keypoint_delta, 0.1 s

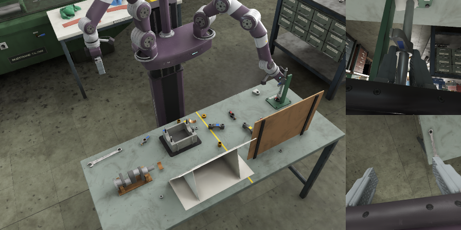R -430 862 1161, 0 100 0, 33 0 -94, 94. L 594 1189 1344, 63 75 18, -27 -1 96, 25. Base. Camera 1364, -5 73 68, 100 7 0

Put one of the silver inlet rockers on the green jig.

R500500500 L499545500503499494499499505 B500500500
